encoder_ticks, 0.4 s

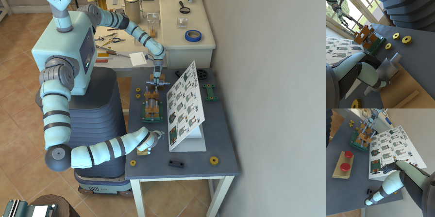R joints 18 74 -29 108 110 -60 -23, 402 -312 171, 0 0 -100, 50 87 0, 81, tips 13 -10 103, 18 88 105, 3 89 105. L joints 25 57 -49 93 111 -62 -54, 367 243 36, -1 1 -100, -4 100 1, 36, tips 13 -15 105, 18 -63 105, 3 -63 106. Torso joints 340. Base. Camera 466 -918 1113, -3 66 -75, 100 5 0
2254,2891,1718,3275,3297,1371,1786,81,13,-10,103,18,88,105,3,89,105,2329,2696,1496,3104,3307,1343,1436,36,13,-15,105,18,-63,105,3,-63,106,340,0,0,2048

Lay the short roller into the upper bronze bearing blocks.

2252,2892,1719,3276,3297,1372,1785,81,13,-10,103,18,90,104,3,90,105,2391,2783,1490,3307,3159,1423,1890,21,15,-44,95,17,-43,99,3,-51,102,340,0,0,2048
